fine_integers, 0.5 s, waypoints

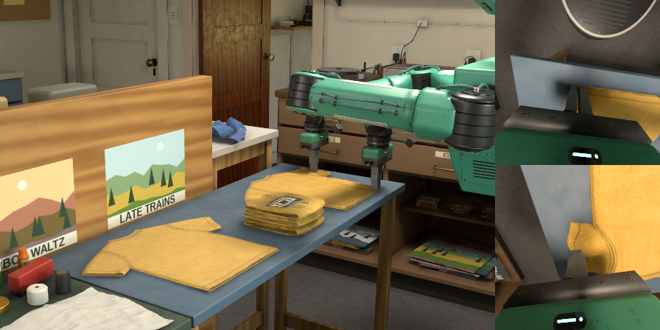R 676 -176 16, -1 0 -100, -1 100 0, 0. L 432 -108 15, 0 0 -100, 1 100 0, 4. Base. Camera -326 1707 579, 54 -80 -25, -83 -56 1
67635,-17628,1556,201,-31333,77,0,43181,-10832,1479,150,31368,-43,387,0,0,0

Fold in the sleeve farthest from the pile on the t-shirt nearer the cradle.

67611,-17198,3502,-6,-31402,27,16,43253,-10619,2089,149,31280,72,0,58,-73,6
